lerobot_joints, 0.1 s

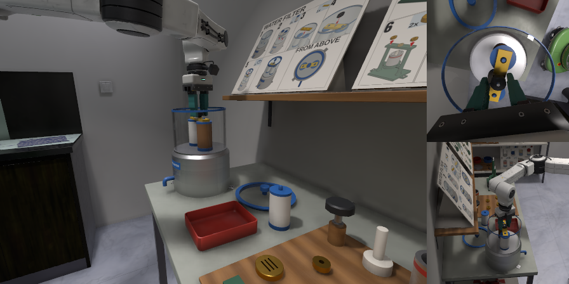R joints 43 81 -86 82 -100 93 112, 864 5 265, 0 0 -100, -96 -28 0, 37. Torso joints 518. Camera 522 -630 321, 52 83 -22, 84 -53 -3
{"j1.pos": 42.8, "j2.pos": 80.6, "j3.pos": -86.0, "j4.pos": 81.9, "j5.pos": -99.9, "j6.pos": 92.8, "j7.pos": 112.3, "grip.pos": 39, "t1.pos": 518.0}

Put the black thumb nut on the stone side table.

{"j1.pos": 42.9, "j2.pos": 80.3, "j3.pos": -85.7, "j4.pos": 81.9, "j5.pos": -100.0, "j6.pos": 92.9, "j7.pos": 118.6, "grip.pos": 39, "t1.pos": 518.0}
